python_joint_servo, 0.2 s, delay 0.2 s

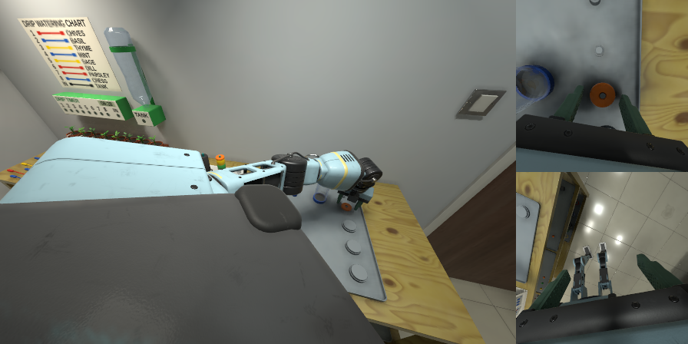R joints 106 39 -56 131 -71 115 -85, 325 -168 348, 0 0 -100, 0 -100 0, 110. L joints 87 27 -71 40 -117 73 -132, 662 364 36, 14 10 -99, 57 -82 -1, 59. Torso joints 460. Base. Head 66 39. Camera 115 78 608, 32 71 -63, 91 -41 0
right.servo_j([1.842, 0.684, -0.981, 2.280, -1.244, 2.013, -1.489])
right.gripper.move(0.110)
left.servo_j([1.515, 0.464, -1.239, 0.696, -2.044, 1.278, -2.297])
left.gripper.move(0.059)
torso.move(0.460)
base.move(0.000, 0.000, 0.000)
head.move(1.151, 0.686)

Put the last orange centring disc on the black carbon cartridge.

right.servo_j([1.842, 0.685, -0.980, 2.279, -1.244, 2.013, -1.490])
left.servo_j([1.496, 0.451, -1.245, 0.675, -2.052, 1.240, -2.296])
